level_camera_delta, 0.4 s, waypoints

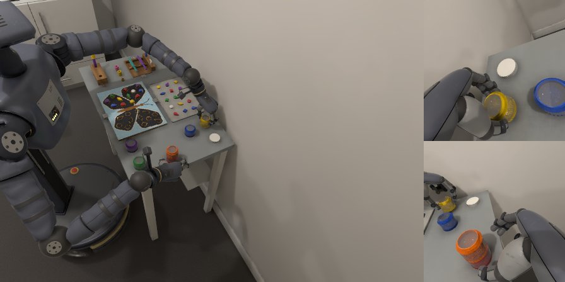R -52 969 619, -4 64 76, 100 0 5, 65, tips 15 7 124, 24 86 125, 6 87 125, -10 40 66, -21 39 59. L 82 983 870, 0 100 0, -84 0 54, 43, tips 15 -16 124, 24 -75 126, 6 -74 125, -10 -41 64, -22 -39 58. Base. Camera 1021, 9 79 60, 99 -11 0

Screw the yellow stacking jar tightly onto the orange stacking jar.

R499519522500500500487t500506500i500492500m500492500r500500500l500500500 L489443484501451501484t504457485i497523494m499522492r500500496l501499496 B500500500
